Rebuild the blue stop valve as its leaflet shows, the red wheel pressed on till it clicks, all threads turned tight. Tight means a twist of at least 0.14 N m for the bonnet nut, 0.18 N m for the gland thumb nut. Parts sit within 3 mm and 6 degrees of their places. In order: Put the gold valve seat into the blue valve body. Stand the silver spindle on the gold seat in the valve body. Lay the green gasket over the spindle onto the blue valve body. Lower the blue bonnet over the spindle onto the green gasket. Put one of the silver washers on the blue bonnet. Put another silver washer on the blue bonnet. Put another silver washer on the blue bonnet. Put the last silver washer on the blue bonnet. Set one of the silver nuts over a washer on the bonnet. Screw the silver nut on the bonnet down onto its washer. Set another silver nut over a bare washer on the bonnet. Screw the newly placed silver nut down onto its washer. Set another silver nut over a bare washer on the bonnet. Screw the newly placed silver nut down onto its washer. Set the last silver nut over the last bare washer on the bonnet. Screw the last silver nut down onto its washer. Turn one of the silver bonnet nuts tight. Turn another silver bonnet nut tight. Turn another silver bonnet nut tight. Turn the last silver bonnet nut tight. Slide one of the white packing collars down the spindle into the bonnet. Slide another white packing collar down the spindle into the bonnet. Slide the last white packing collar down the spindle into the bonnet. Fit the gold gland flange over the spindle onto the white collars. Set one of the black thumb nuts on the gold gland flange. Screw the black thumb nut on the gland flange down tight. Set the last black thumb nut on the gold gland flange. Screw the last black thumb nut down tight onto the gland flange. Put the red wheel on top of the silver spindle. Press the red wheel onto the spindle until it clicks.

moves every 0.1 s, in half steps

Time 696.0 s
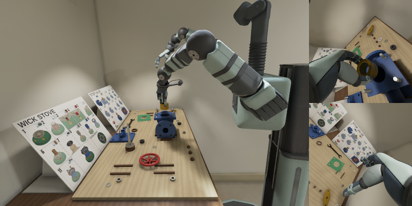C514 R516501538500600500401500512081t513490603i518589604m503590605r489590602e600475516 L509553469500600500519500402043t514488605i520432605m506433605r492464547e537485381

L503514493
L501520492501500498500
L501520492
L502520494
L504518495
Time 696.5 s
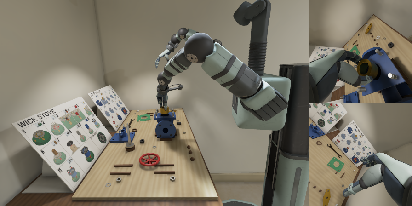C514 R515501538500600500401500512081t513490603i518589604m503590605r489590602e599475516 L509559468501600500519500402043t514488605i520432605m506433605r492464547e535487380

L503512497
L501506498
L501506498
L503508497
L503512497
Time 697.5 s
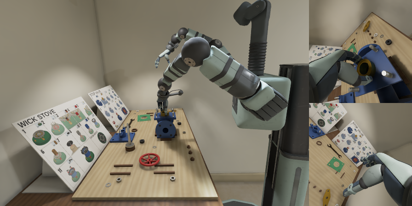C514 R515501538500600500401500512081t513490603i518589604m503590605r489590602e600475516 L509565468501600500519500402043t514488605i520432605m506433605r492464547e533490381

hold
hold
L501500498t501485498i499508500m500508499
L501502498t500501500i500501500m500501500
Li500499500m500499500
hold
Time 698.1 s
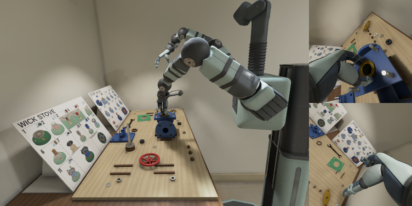C514 R515501538500600500401500512081t513490603i518589604m503590605r489590602e600475516 L509566468501600500519500402045t514489605i520431606m506432605r492464547e533490381

L503498497498500499500t500501500i500499500m500499500
Lt499505500i500495500m500495500r500501504
Lt499508500i500492500m500492500
Lt499507500m500492500r500501505
Lm500496500r500501504
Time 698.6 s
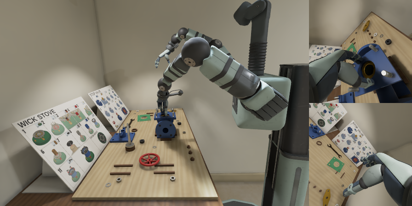C514 R516501538500600500401500512081t513490603i518589604m503590605r489590602e599475516 L509566468501600499519499402060t513496605i520423606m506424605r492466552e533490382

Li499500500r500501504
Li500502500
hold
Li500501500
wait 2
L498480495t500497500i500502500m500503500
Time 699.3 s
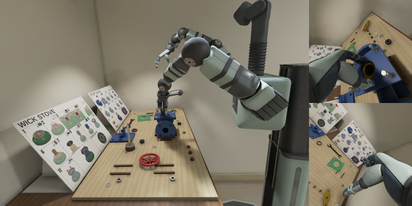C514 R516501538500600500401500512081t513490603i518589604m503590605r489590602e599475516 L509565468502600499519499402060t512497605i520425606m506424605r492466555e533490382

L493462491t500494500i500506500m500507500
L487454484t500490500i500509500m500510500
L477454476t500489500i500511500m500511500
L451468455t500495500i500502500m500503500
L425486434502500501500t502478495i499510498m499511497r500500498
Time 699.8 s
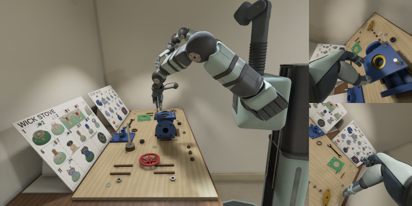C514 R516501538500600500401500512081t513490603i518589604m503590605r489590602e599475516 L500555460501600499519499402039t513486605i520434606m506435605r492466555e536487377

L413498422t500501500i500503500m500502500r500500501
L411502420t500501500i500503500m500502500r500500501
L411502420t499506501r500500501
L413502422
L416502426499500502500
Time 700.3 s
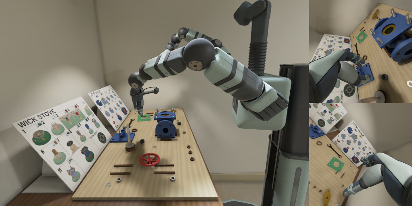C514 R516501538500600500401500512081t513490603i518589604m503590605r489590602e599475516 L475556439501600500519500402032t513483604i520438605m505439605r492466556e532492369

L422502430
L439502443
L456502459
L474500474
L487498489
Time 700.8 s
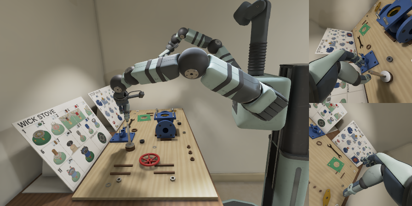C514 R515501538500600500401500512081t513490603i518589604m503590605r489590602e600475516 L461557427500600500519500402032t513483604i520438605m505439605r492466556e528498370

L498498495
hold
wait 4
L504498501
hold
hold
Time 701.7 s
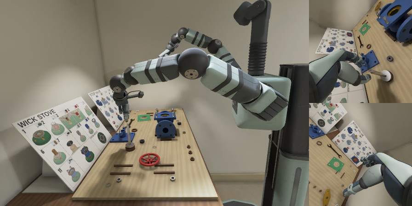C514 R515501538500600500401500512081t513490603i518589604m503590605r489590602e600475516 L461556427500600500519500402032t513483604i520438605m505439605r492466556e528498370

hold
L503518499
L501536498
L501546498502500501500
L501544498
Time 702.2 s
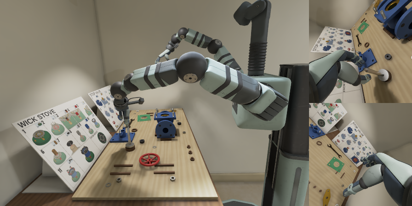C514 R515501538500600500401500512081t513490603i518589604m503590605r489590602e600475516 L461564427500600500519500402032t513483604i520438605m505439605r492466556e527501369

L501534498
L503522499
L503512499
L503502499
hold
hold
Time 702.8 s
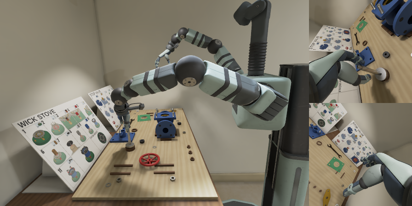C514 R516501538500600500401500512081t513490603i518589604m503590605r489590602e600475516 L461569426500600500519500402032t513483604i520438605m505439605r492466556e525504369

Lt500499500i500502500m500501500
Lt500496500i500505500m500504500
Li500505500
Li500505500m500504500
Lt500497500i500505500m500504500
Lt500497500i500505500m500504500
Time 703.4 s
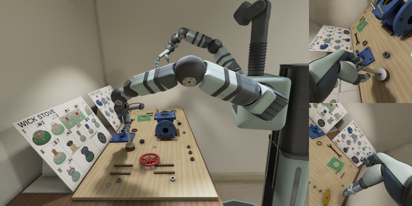C514 R515501538500600500401500512081t513490603i518589604m503590605r489590602e600475516 L461569426500600500519500402022t513479604i520445605m505444605r492466556e525503369

Li500505500m500504500
Lt500497500i500505500m500504500
Lt500497500i500506500m500504500
Lt500497500i500506500m500504500
Lt500497500i500506499m500505500
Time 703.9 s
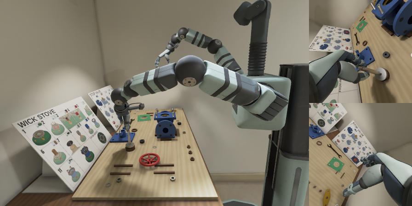C514 R515501538500600500401500512081t513490603i518589604m503590605r489590602e600475516 L461569426500600500519500402011t513475604i520453606m505450605r492466556e525503369

Lt500496500i500502499m500505500
Lt500501500m500505500
Lm500505500
Lt500497499i499503499m500500499
Lt501492498i499504499m500501499r500500499
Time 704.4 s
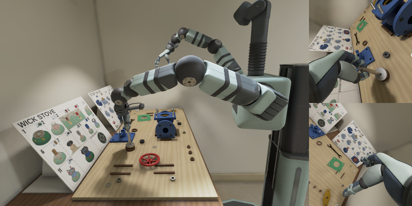C514 R515501538500600500401500512081t513490603i518589604m503590605r489590602e600475516 L460569426500600500519500402007t512475604i520454605m505456605r492466556e525503369

Lt501487497i498506498m500502498r500500497
Li498507497m500503498
Li498509497m499503498
Lt502492498i498508497m499502499r500500498
Lt502494498m500501500r500500498
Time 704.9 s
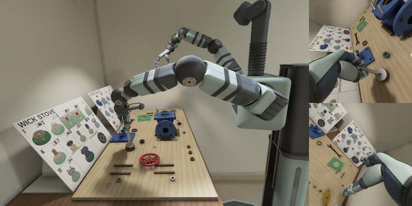C514 R516501538500600500401500512081t513490603i518589604m503590605r489590602e600475516 L461569426500600500519500402003t512471604i520453606m505458603r492466552e525503369

Lm500499500r500500498
Lt502493498r500500498
L503496499i499507498m500499501r500500498
L503484499
L503468499r500499498
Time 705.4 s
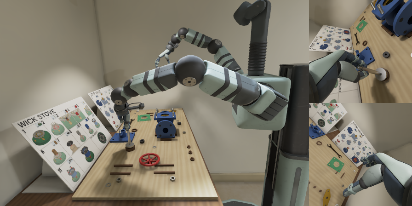C514 R515501538500600500401500512081t513490603i518589604m503590605r489590602e600475516 L460568426500600500519500402004t512472604i520453606m505456604r492466549e526503369

L502454501i498508497m500502499
L504446500t502492498
L511442500t502490497i498509496r500499499
L522440504m500502499e513478499
L549448511t503489497i498510496r500499499e523470481
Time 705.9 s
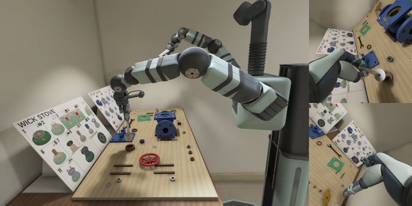C514 R515501538500600500401500512081t513490603i518589604m503590605r489590602e600475516 L462555427500600500519500402003t512471604i520454606m505457604r492465547e529497369

L576456515
L590464517
L591468519
L588468528
L581468539
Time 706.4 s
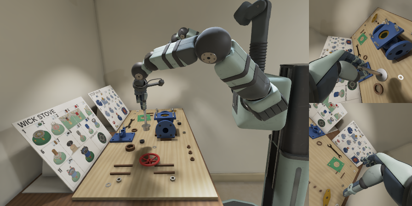C514 R516501538500600500401500512081t513490603i518589604m503590605r489590602e600475516 L485545432500600501519501402003t512471604i520454606m505458604r492464547e539487359

L573468548
L567468559
L559468569
L551466576
L544468580
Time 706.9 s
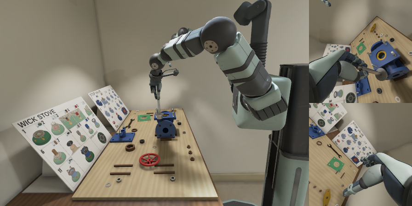C514 R516501538500600500401500512081t513490603i518589604m503590605r489590602e599475516 L502537450500600500519500402003t512471604i520454606m505458604r492464547e544480366

L535470579
L528474571
L525478557e498500549
L518484537
L510490519
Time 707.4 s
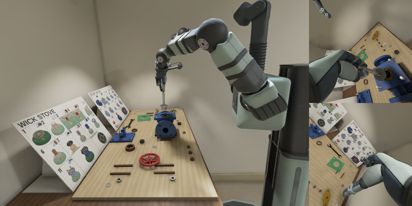C514 R516501538500600500401500512081t513490603i518589604m503590605r489590602e599476515 L509531467500600500519500402003t512471604i520454606m505458604r492464547e545478379

L504494506
Li497511496m500501500
hold
hold
hold
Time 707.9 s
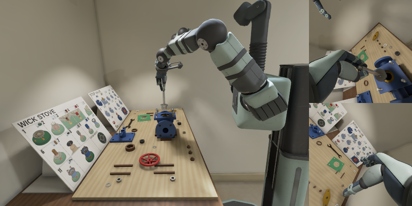C514 R516501538500600500401500512081t513490603i518589604m503590605r489590602e599476515 L509531469500600500519500402003t512471604i520454606m505458604r492464547e545478380

hold
L501496496499500502500
hold
hold
hold
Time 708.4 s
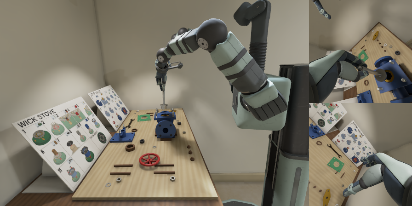C514 R516501538500600500401500512081t513490603i518589604m503590605r489590602e599476515 L509531468499600500519500402003t512471604i520454606m505458604r492464547e545478380

L501508496503500499500
L501518496503500497500
L501522496503500497500
L503522499503500497500
L503522497
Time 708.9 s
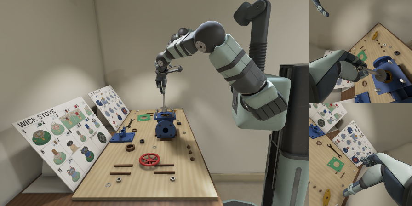C514 R515501538500600500401500512081t513490603i518589604m503590605r489590602e599476515 L509536468502600502519502402003t512471604i520454606m505458604r492464547e542480379

L503520497503500499500
L503514499
L501508498t504489497i498512495
L501506498
L503510497
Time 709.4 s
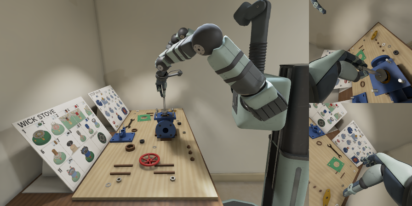C514 R516501538500600500401500512081t513490603i518589604m503590605r489590602e599476515 L509540469502600503519503402003t512471604i521454606m505458604r492464547e541481378

L503512497
L501514496
L501516496
L503518497
L503520497m500499500
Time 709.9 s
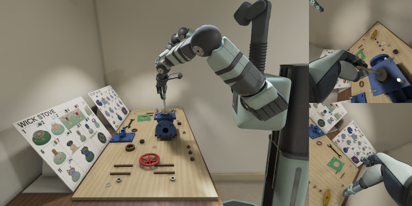C514 R516501538500600500401500512081t513490603i518589604m503590605r489590602e599476515 L509543468502600504519504402002t512471604i521455606m505458604r492464547e540482378

L503520499
hold
L503512497
hold
hold
L505512498t502495498i498505498
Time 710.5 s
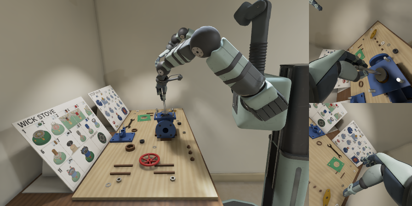C514 R516501538500600500401500512081t513490603i518589604m503590605r489590602e599476515 L509545469502600504519504402002t512471604i521455605m505457604r492464547e539483378

Lt500501500i500501500
L503512497i500499500m500499500
hold
Lt501500500i500499500m500498500
Lt500501500i500499500m500498500
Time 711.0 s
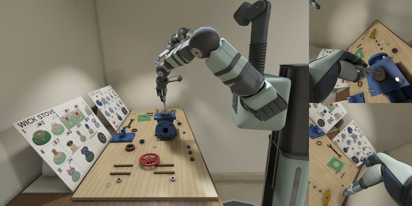C514 R515501538500600500401500512081t513490603i518589604m503590605r489590602e599476515 L509547469502600503519503402006t512473605i522453606m505456604r492464547e539483378

Lt500505499i500495499m500494500
Lt501509500i500488499m500487501r500501504
Lt501510500i499487500m500482501r500502505
Lt501506500m500488501r500502507
Lt500502500m500495500
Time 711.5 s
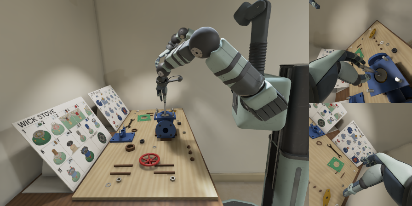C514 R516501538500600500401500512081t513490603i518589604m503590605r489590602e599476515 L509547468502600503519503402030t512482604i521440605m505439605r492466552e539483378

Li499499500r500500503
hold
Ri499500500m500493500r500498500 Lm500501501r500500501
Ri497500500m500474495r500479500
Ri496500500m501455478r501454487
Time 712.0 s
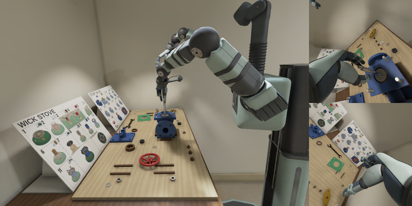C514 R516501538500600500401500512078t513490603i516589604m503572603r489577603e599476515 L509547468502600503519503402031t512482604i520440605m505439606r492466555e539483378

Ri496500500m502457461r502450465
Rm501474464r502467454
Rr501489469
Rm501498492r501498486
Rr500500496
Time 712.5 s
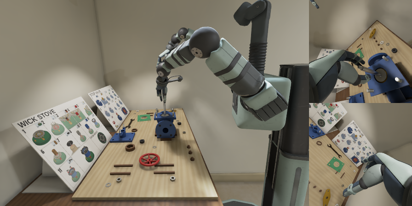C514 R516501538500600500401500512060t513489603i513588604m505537563r492534558e599476515 L509547468502600503519503402031t512482604i520440605m505439606r492466555e539483378

R501502498t500502501i500498501m500500499 L499496497
R497510497499506502500t500505501i500494501 L485486494
R490526494497512503500t500508500i500491497r500500499 L472474489
R480548492493522506500t500510497i500490493 L468464483
R469570492492532510500t500510494i500491489 L470460473500498500500
